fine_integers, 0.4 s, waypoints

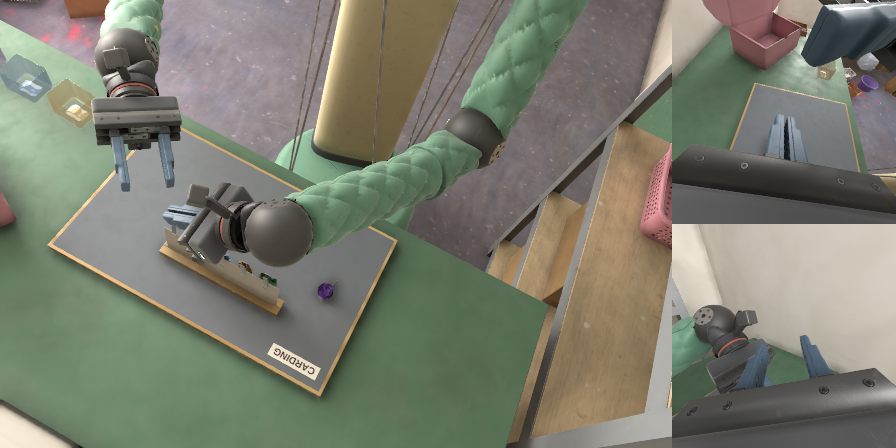R 666 -338 1118, 90 43 -1, 43 -89 13, 45. L 657 -316 1007, -25 -78 -57, -95 30 0, 3. Camera 1019 -133 1749, -48 7 -87, -15 97 16
66638,-33819,111753,-20031,-5927,-20426,4454,65677,-31558,100690,13373,-18332,7016,320

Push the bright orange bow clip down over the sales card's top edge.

66665,-33840,111726,-20022,-5902,-20442,4455,65721,-31601,100376,13380,-18333,6996,0
